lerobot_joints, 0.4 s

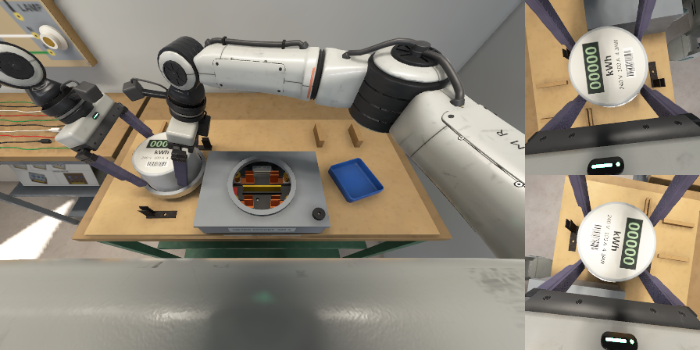R joints 90 -10 -92 68 95 -71 -14, 434 203 90, -1 32 -95, 100 1 -1, 128. L joints 94 72 -97 103 107 -78 -61, 433 312 88, 0 -32 -95, -100 0 0, 128. Torso joints 339. Base. Head 0 57. Camera 140 0 474, 54 0 -84, 0 -100 0
{"right_j1.pos": 90.1, "right_j2.pos": -10.0, "right_j3.pos": -91.7, "right_j4.pos": 67.6, "right_j5.pos": 95.3, "right_j6.pos": -70.6, "right_j7.pos": -13.5, "right_grip.pos": 100, "left_j1.pos": 94.3, "left_j2.pos": 72.0, "left_j3.pos": -97.0, "left_j4.pos": 102.8, "left_j5.pos": 106.8, "left_j6.pos": -77.5, "left_j7.pos": -61.3, "left_grip.pos": 100, "t1.pos": 338.8, "forward.pos": 0.0, "left.pos": 0.0, "turn_left.pos": 0.0, "pan.pos": -0.1, "tilt.pos": 57.4}

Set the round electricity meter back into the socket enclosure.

{"right_j1.pos": 93.4, "right_j2.pos": -10.2, "right_j3.pos": -87.9, "right_j4.pos": 67.6, "right_j5.pos": 96.8, "right_j6.pos": -72.9, "right_j7.pos": -12.5, "right_grip.pos": 100, "left_j1.pos": 98.4, "left_j2.pos": 71.7, "left_j3.pos": -94.4, "left_j4.pos": 103.0, "left_j5.pos": 110.5, "left_j6.pos": -82.6, "left_j7.pos": -59.6, "left_grip.pos": 100, "t1.pos": 339.4, "forward.pos": 0.0, "left.pos": 0.0, "turn_left.pos": 0.0, "pan.pos": -0.1, "tilt.pos": 57.3}
